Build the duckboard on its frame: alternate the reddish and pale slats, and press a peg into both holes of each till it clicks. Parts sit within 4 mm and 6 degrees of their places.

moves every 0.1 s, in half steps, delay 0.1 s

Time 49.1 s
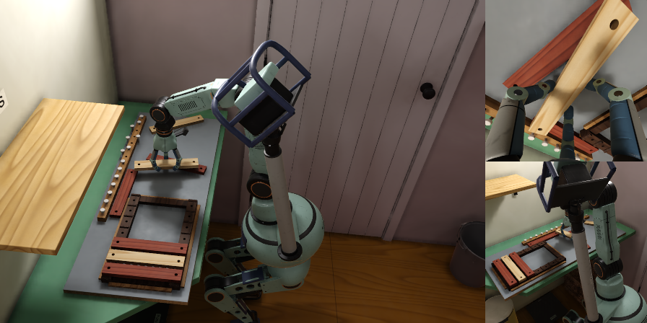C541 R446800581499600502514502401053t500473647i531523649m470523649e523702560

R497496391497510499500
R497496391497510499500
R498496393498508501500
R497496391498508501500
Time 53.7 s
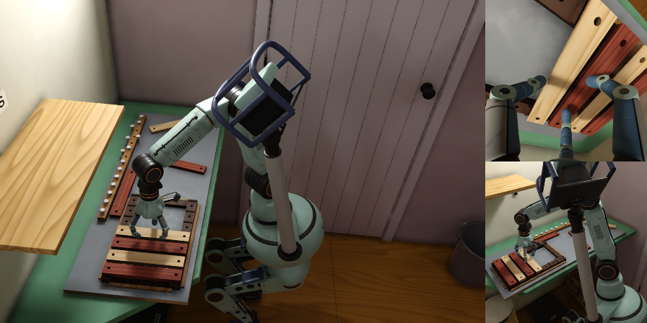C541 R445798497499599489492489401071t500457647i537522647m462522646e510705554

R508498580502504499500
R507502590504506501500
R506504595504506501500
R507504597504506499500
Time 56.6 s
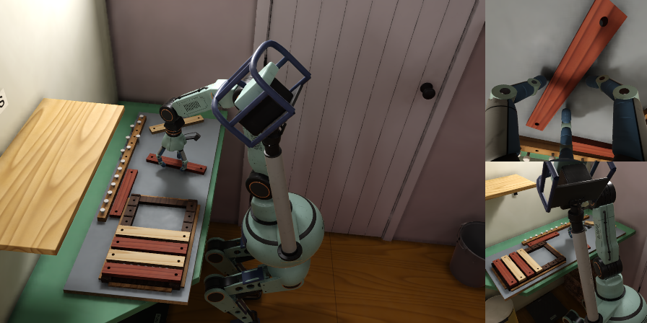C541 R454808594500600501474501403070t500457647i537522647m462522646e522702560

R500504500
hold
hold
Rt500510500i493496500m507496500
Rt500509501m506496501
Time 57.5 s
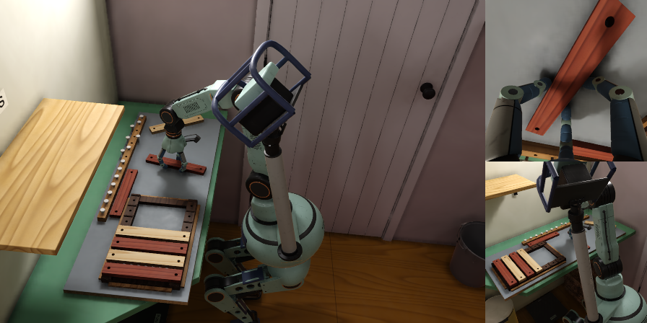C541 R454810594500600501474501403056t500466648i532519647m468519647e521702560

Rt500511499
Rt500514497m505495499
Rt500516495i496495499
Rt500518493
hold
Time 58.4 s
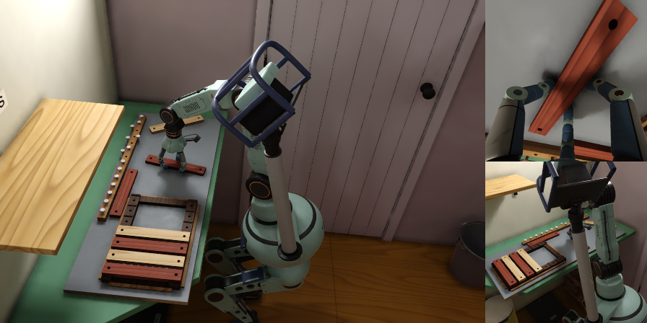C541 R454809594500600501474501403054t500472647i531523648m470523648e521702560

R501470496t500513497
R499474477t500515495
R497478453500498500500t500518493
R493484429500494500500
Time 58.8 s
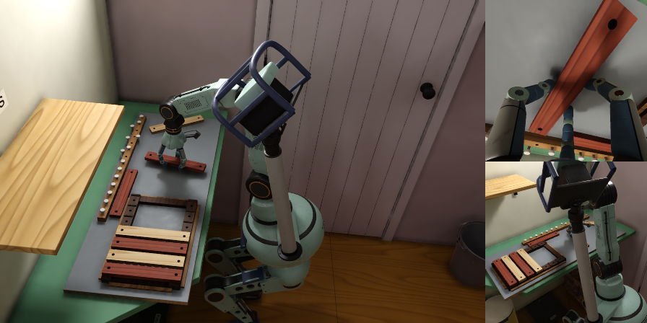C541 R453804592500600501474501403054t500472649i531523648m470523648e524701559

R493490410498492501500
R490492402498492501500
R490494400500494500500
R490494400500494500500
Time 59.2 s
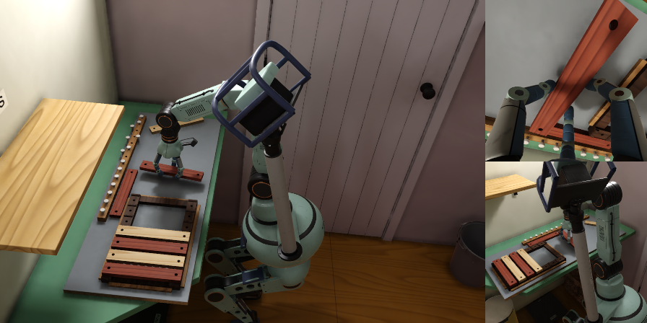C541 R452801573499600501479501402054t500473648i531524648m470524648e530701559

R492494399497492499500
R492494399497492499500
R490494400498492501500
R491494398498492501500
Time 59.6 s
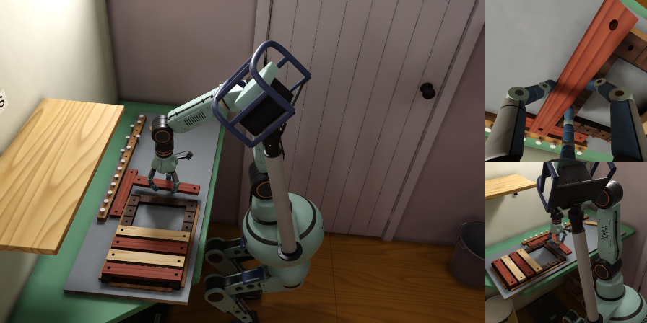C541 R450799551500600502484502401054t500473648i531524648m470524648e528701562

R492494399496492499500
R492496399497492499500
R490496402498492501500
R492498414
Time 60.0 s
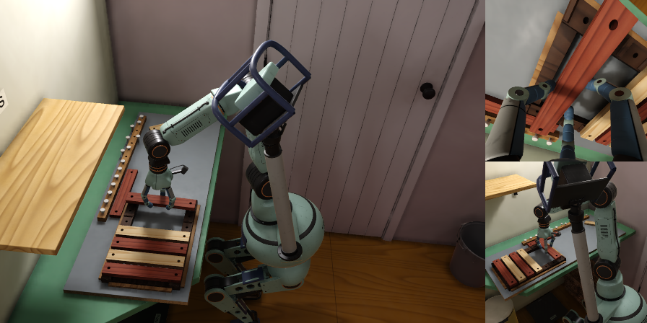C541 R448798529500600501491501400054t500473648i531524648m470524648e521702562

R494502432
R496504455497498499500
R496506476
R499506490
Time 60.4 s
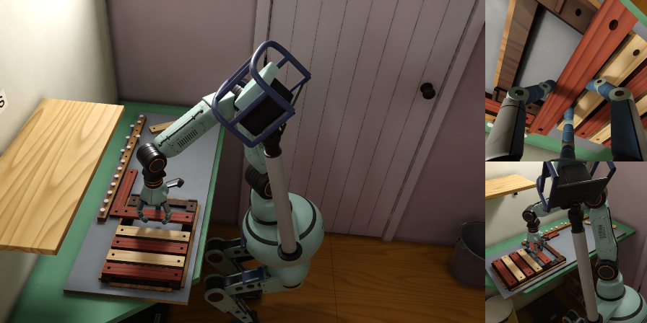C541 R447798514499600500493500400054t500473648i531524648m470524648e515704558

hold
hold
hold
hold
R502500506500502500500
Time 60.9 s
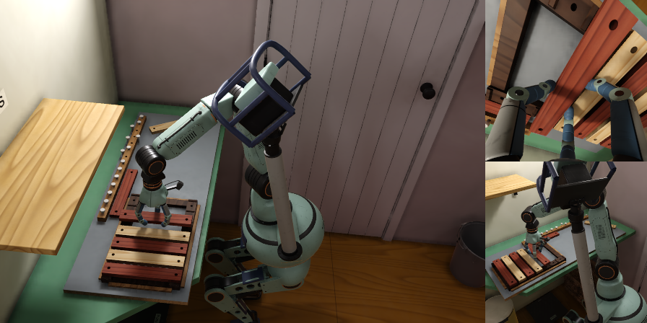C541 R446799513500600500493500400054t500473648i531524648m470524648e514704558

R503502509501504502500
R503512508
R501520502
R498520501
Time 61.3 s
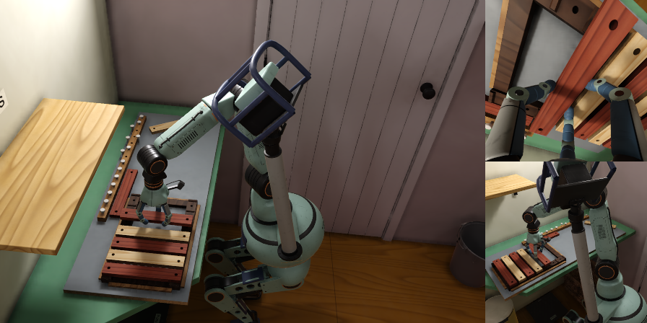C541 R447800514499600500492500400054t500473648i531524648m470524648e515704558

R500514500
R500506500
hold
R500500500
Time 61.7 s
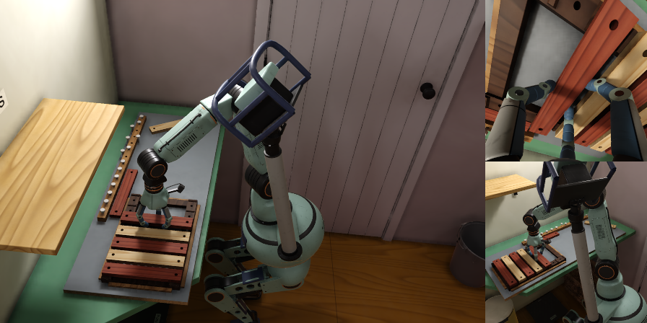C541 R447803514499600500492500400054t500473648i531524648m470524648e514704557

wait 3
Rt500502499i498495499m502495499
Rt500499500i499500500m501500500
Rt500498500i502501500m498501500
R500500500498500501500t500497500i504502500m496502500
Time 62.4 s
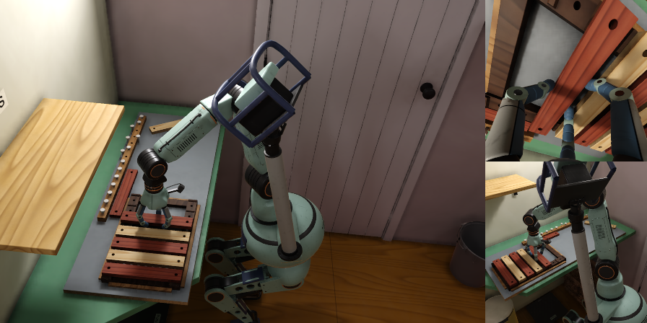C541 R447803514499600500492500400056t500471648i531524648m470524648e514704557

R500494500490500501500t500486499i510503499m490503499
R500490500481500500500t500482498i512503499m488502499
R499488492479500501500t500488499i508500499m493499499
R497490480482500502500t500497499i500497499m500496499
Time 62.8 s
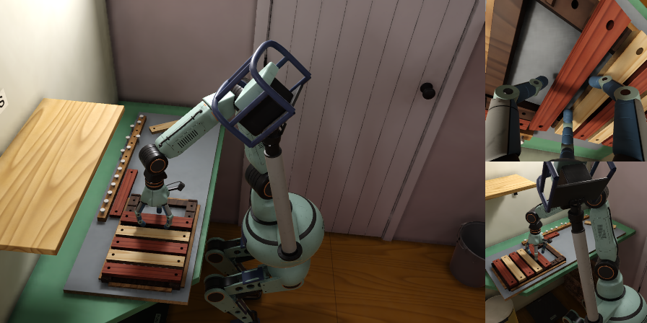C541 R447802514499600491492491401078t500456647i541527648m460527648e516703559

R498492475488500502500i495495499m504496499
R499496477t500502500
R499500484m502498500
R499500492502500499500
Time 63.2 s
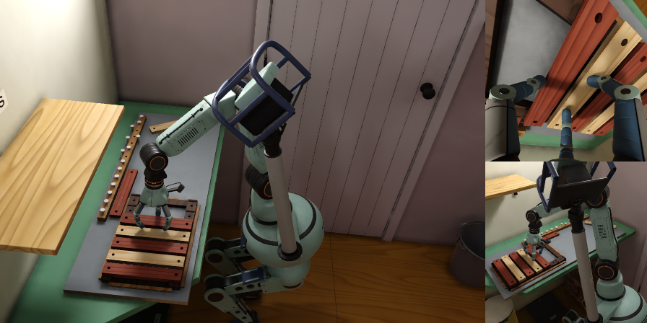C541 R446800508498599484492484402072t500456647i538523647m462523647e517703559

R501494497506500498500
R501490502510500499500
R499486517508500499500
R499486536504502501500
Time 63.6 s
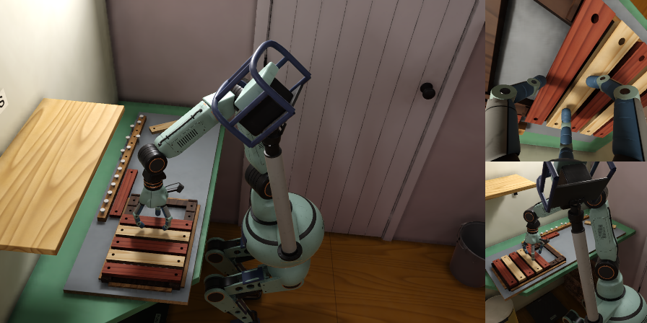C541 R446799509498599489492489401071t500457647i537522646m463522647e516703559

R501492552502512499500
R500498563501526497500
R499500568501532497500
R499502568501534497500
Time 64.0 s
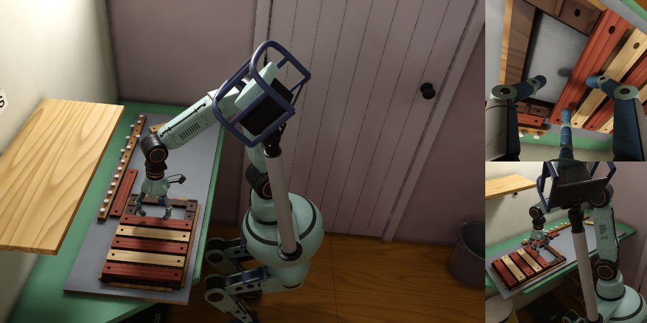C541 R446797521498599490479490403071t500457647i537522646m463522647e520702561

R499502568502536499500
R500502570502538499500
R499502568501536497500
R499502566501536497500
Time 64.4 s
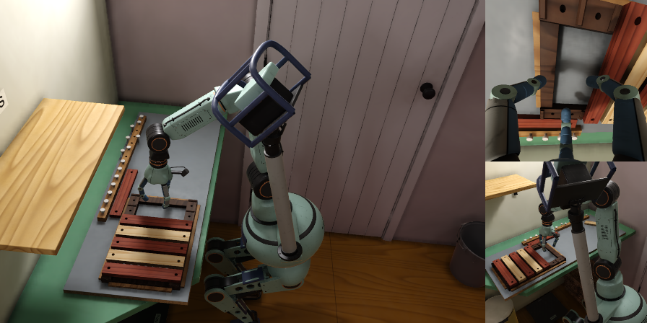C541 R446798536496600491453490412071t500457647i537522646m463522647e525701563

R499502568502536499500
R499502568502536499500
R501502567501536497500
R499502568501536497500
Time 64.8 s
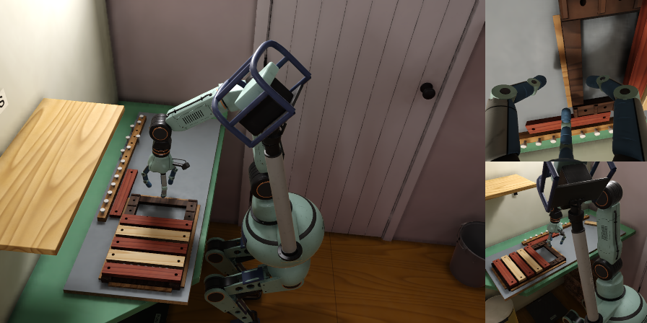C541 R446798551495600492431491429071t500457647i537522646m463522647e528701562

R499502566501536497500
R499502568503536497500
R499502568504536499500
R499502568502536499500
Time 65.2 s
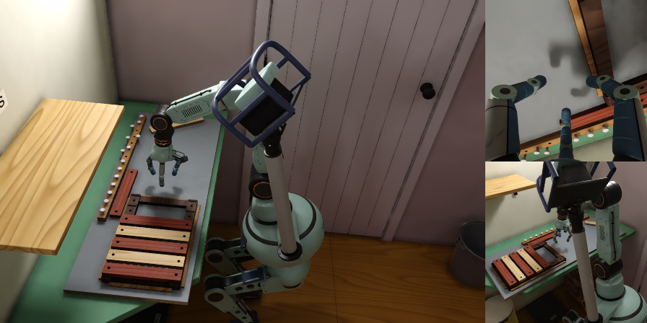C541 R446799566496600494414493450071t500457647i537522646m463522647e528701560

R501502567501536497500
R499502568501536497500
R499502568501536497500
R499502568501536497500
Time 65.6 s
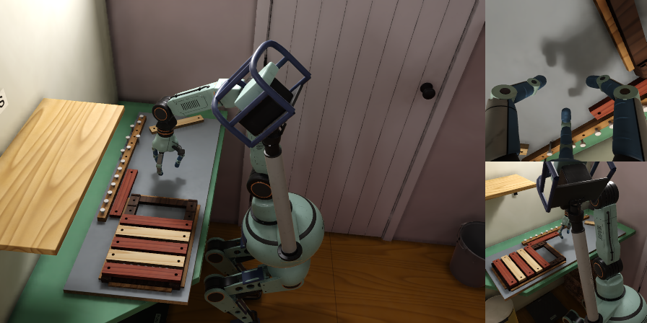C541 R446799583496600495402495479071t500457647i537522646m463522647e524701559

R499502568502536499500
R501502567502536499500
R501502567501536497500
R499502568501536497500
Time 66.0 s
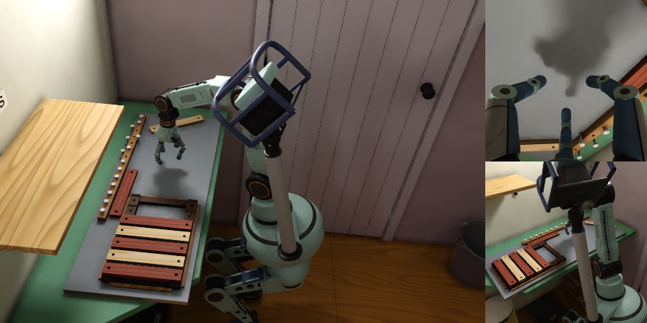C541 R446799596495600497400495503071t500457647i537522646m463522647e520702560

R500504570501536497500
R499502568503536497500
R499502568503536497500
R499502568502536499500
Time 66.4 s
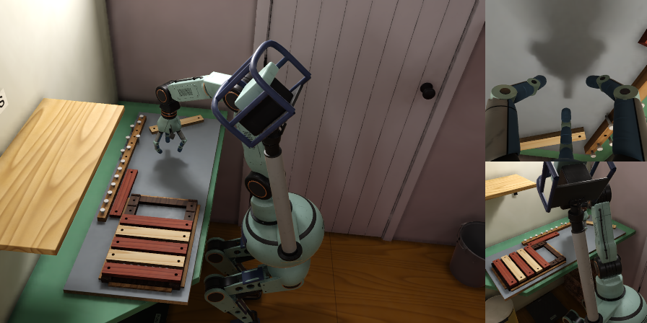C541 R446800611497600498405498531071t500457647i537522646m463522647e514704564

R499502568502536499500
R499502568501536497500
R499504568501536497500
R500502563502534499500
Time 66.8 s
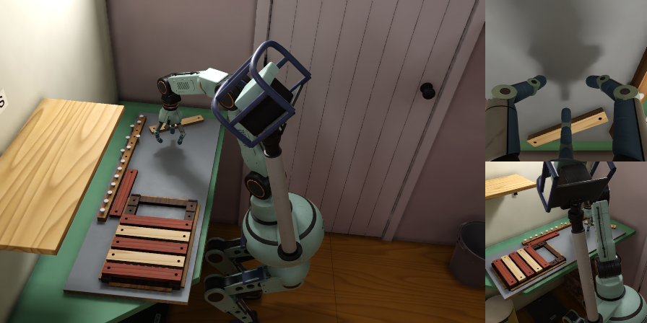C541 R446800626498600499417499556071t500457647i537522646m463522647e508706570

R500500538502520499500
hold
R500500500
R500500500500500500500
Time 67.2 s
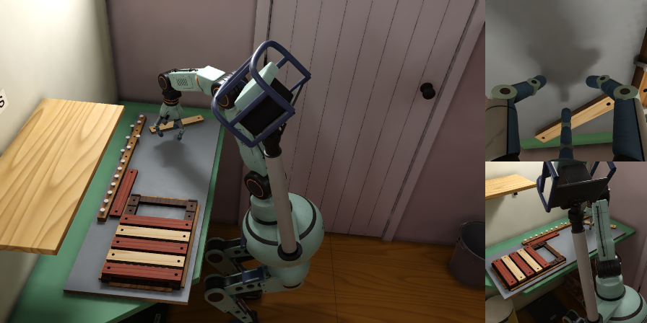C541 R446801633498600500425499566071t500457647i537522646m463522647e505708575

hold
R499500504500504500500
R501502527500516500500
R501502554502528499500
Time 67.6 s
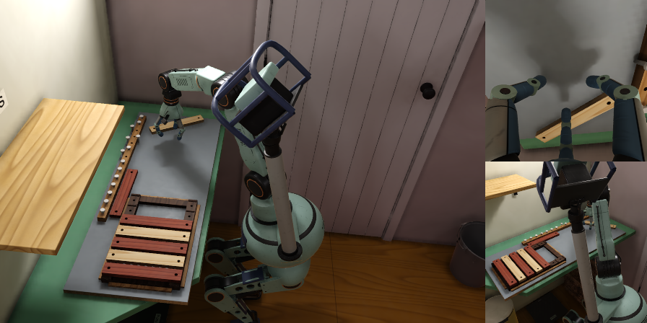C541 R446801634498600500426499568071t500457647i537522646m463522647e505708575

R499502568501536497500
R499502568499536498500
R500504570499530498500
R500504570502526499500
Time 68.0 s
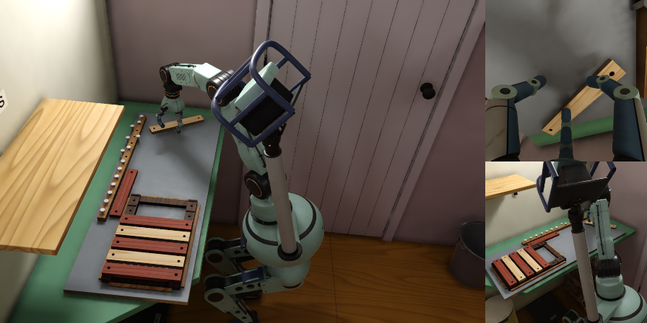C541 R446801649499600500446500584071t500457647i537522646m463522647e500712583

R499504568502514499500
R500506563
R499510547
R501510527
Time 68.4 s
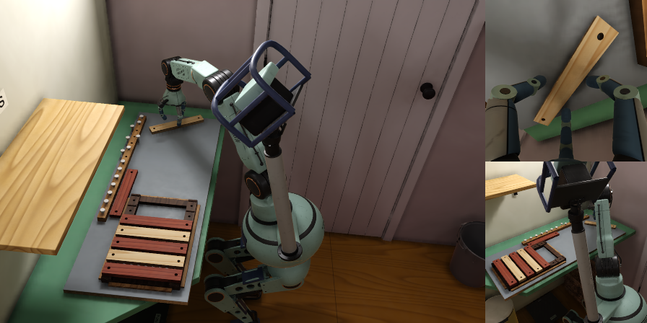C541 R446803664500600500454500589071t500457647i537522646m463522647e496719595

R501506510
hold
hold
hold
R499516498
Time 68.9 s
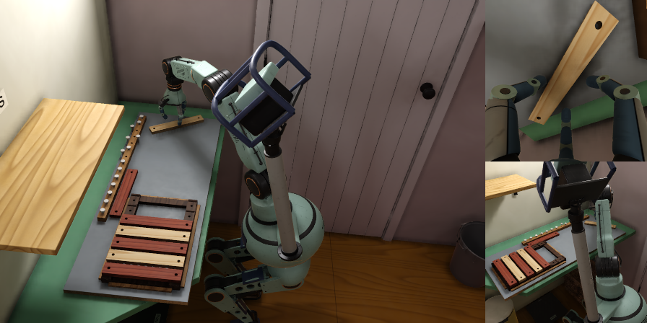C541 R447804665500600501453500588071t500457647i537522646m463522647e495719596

R499530498500502500500
R498530501
R500522500
R500512500
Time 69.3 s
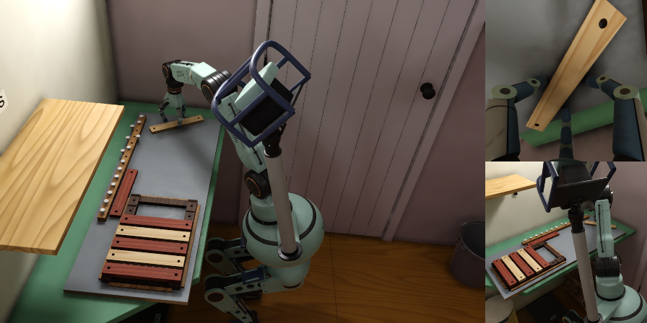C541 R446808665500600500454500589071t500457647i537522646m463522647e495720597

R500504500
hold
hold
Rt500511500i493496500m505497500
Rt500509501i494496501m507496500
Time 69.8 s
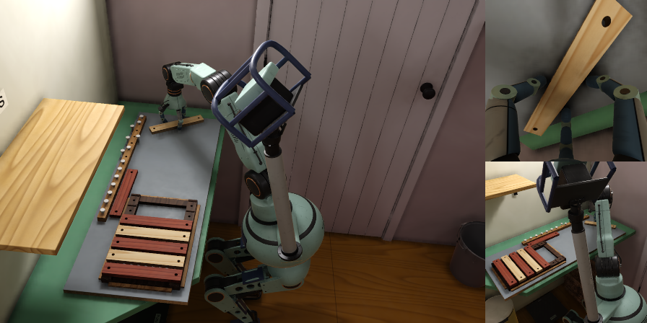C541 R446810665500600501454500589068t500459647i536522647m463521647e494720597

Rt500509501i494496501
Rt500509500i494496500m507496500
Rt500510500i494495500m506496500
Rt500511499i493495499m506495500
Rt500513497m506494499
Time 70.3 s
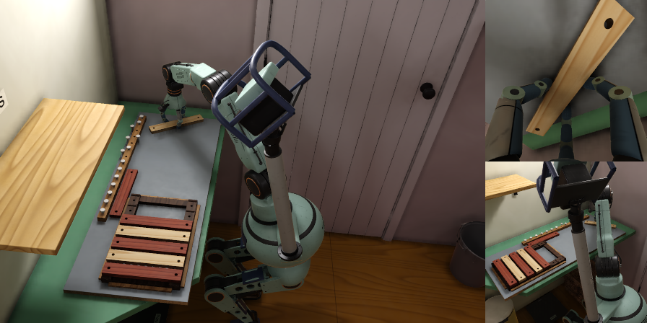C541 R446810665500600500454500589055t500467649i531519648m469519648e494720597

Rt500516495
Rt500518494i495494499
Rt500518493
hold
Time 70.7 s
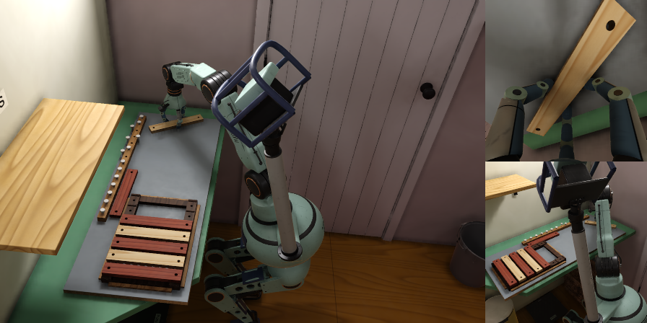C541 R446810665500600501454499589053t500470648i531521648m469520648e494720597

hold
R500496500
R500486500
R500476500
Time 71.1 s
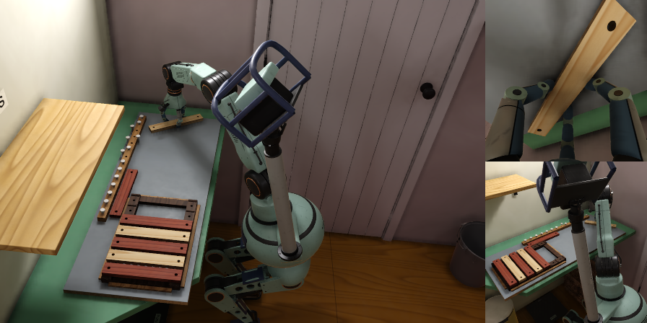C541 R446809665500600501454500589054t500472647i531522648m469522648e495720597

R499470496
R499474477500496500500
R500480456500492500500
R502486442500480500500
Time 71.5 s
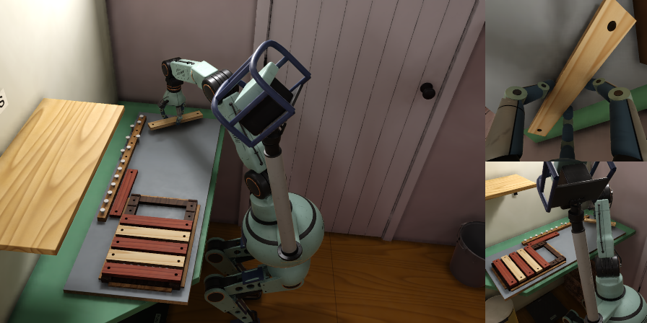C541 R446803662500600501452499588054t500472647i531522648m469522648e496718595

R503492438500468500500
R500496437500462500500
R500498437500462500500
R500498437499462498500
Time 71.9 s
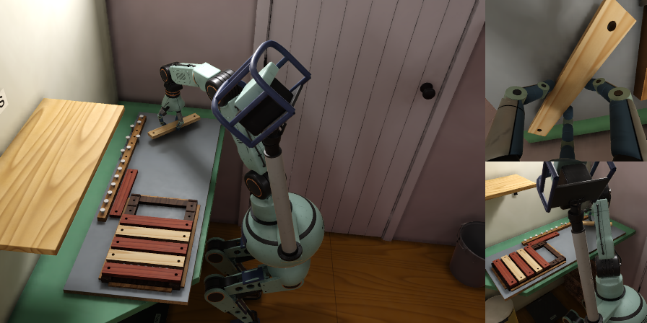C541 R446802648500600501433499574054t500472647i531522648m469522648e499713585

R501496439499464498500
R501496439498464501500
R500496437498462501500
R500496437497462499500
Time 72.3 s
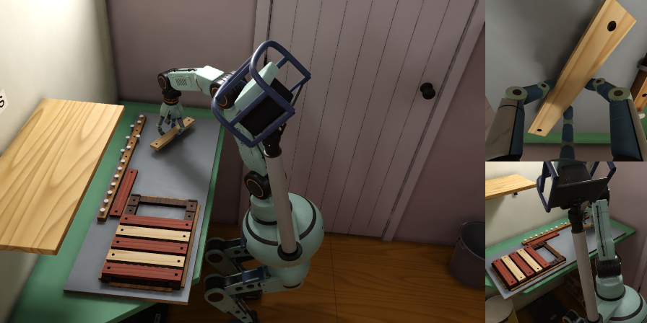C541 R447801634500600501415499552054t500472647i531522648m469522648e504709576

R501498439499462498500
R501498439500462500500
R500498437498462501500
R500498437498464501500
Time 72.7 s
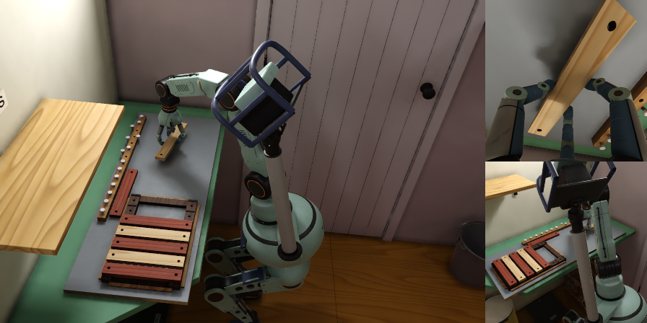C541 R447801621500600501403499525054t500472647i531522648m469522648e509706569

R501496439500464500500
R503496438500462500500
R503498438497462499500
R501498439497462499500
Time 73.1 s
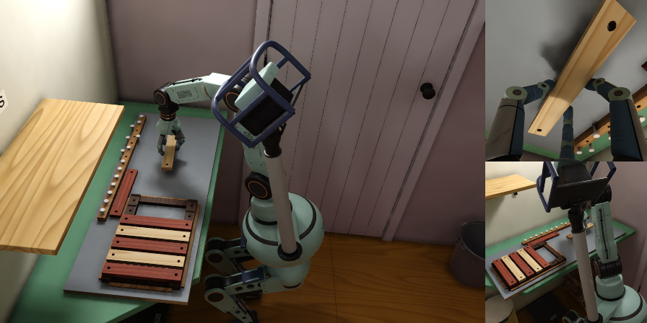C541 R447800607499600501400500497054t500472647i531522648m469522648e514704564

R501498439500462500500
R500496437500462500500
R500496437498464501500
R501498439498464501500
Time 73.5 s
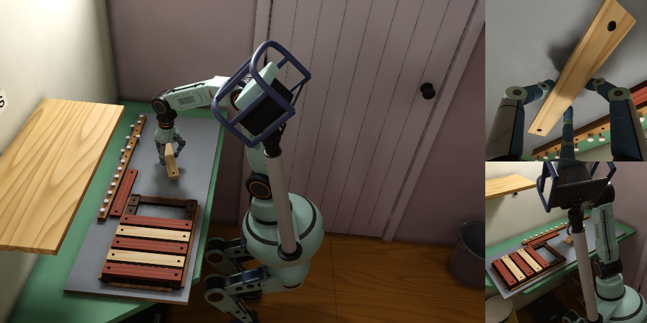C541 R447799593500600501405500468054t500472647i531522648m469522648e520702561

R501498439498462501500
R500498437499462498500
R501498439499464498500
R501498439498462501500
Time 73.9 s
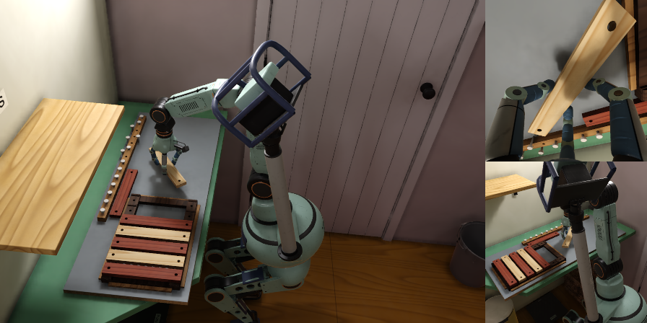C541 R447799577500600501420501440054t500472647i531522648m469522648e525701560

R501498439498462501500
R501498439498462501500
R500496437498462501500
R500496437500462500500
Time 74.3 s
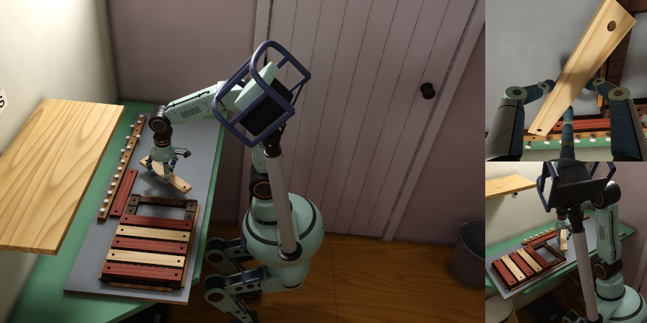C541 R447799565499600501438500422054t500472647i531522648m469522648e527701560

R501498439500464500500
R501498439497464499500
R501498439497462499500
R500498437498462501500
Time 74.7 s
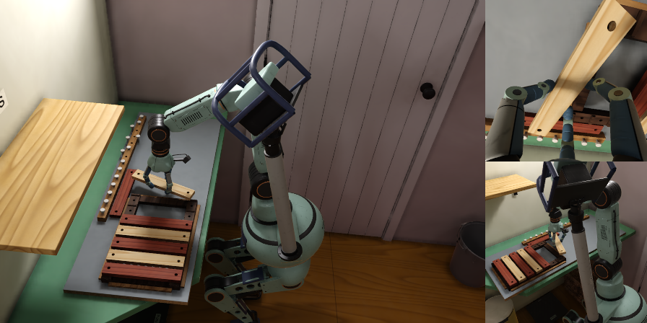C541 R447798551500600501462500407054t500472647i531522648m469522648e527701562

R500498437498462501500
R503498438500466500500
R501498439500472500500
R500500437498484501500
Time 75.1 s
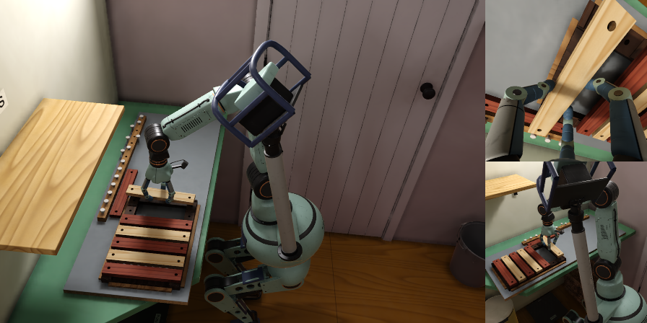C541 R447798537499600501488501401054t500472647i531522648m469522648e524701562

R501502441
R501506458
R500506475
R501506489
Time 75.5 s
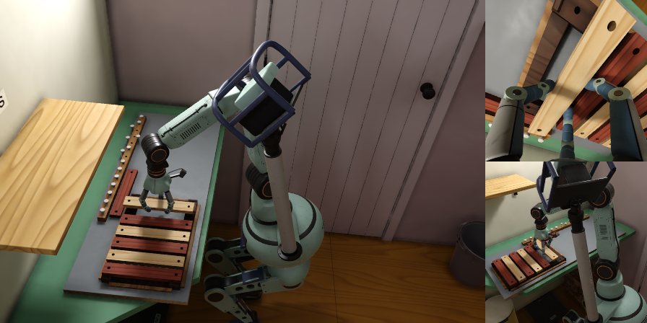C541 R447799526499600500493500400054t500472647i531522648m469522648e521702562

R499504498
hold
hold
hold
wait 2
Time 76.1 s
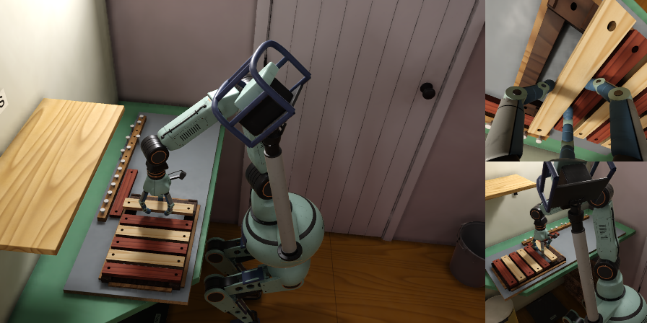C541 R447799526499600500493500400054t500472647i531522648m469522648e520702561

hold
R503510503
R506520506501500497500
R504520505
R501514502500500500500
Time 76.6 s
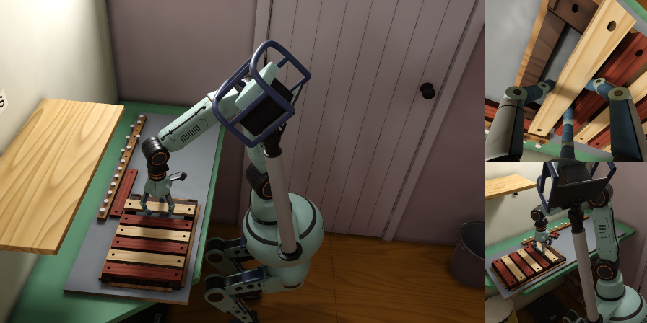C541 R448802526500600500493500400054t500472647i531522648m469522648e519702561

R500508500
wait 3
Rt500503499i497496499m503495499
Rt500501500i499500500m501500500
R500498500498500501500t500498500i502501500m498501500
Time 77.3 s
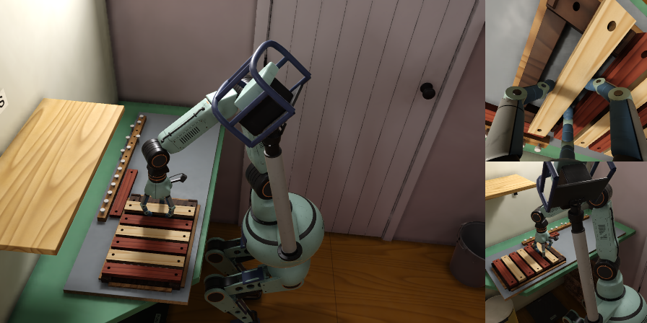C541 R448803526500600500493500400054t500471647i531523648m469522648e519703561

R500496500494500500500t500497500i504502500m496502500
R501490497484500501500t500487499i509503499m491503499
R499484492475500502500t500485499i510502499m490502499
R499486484481500500500t500490499i505499498m495499498
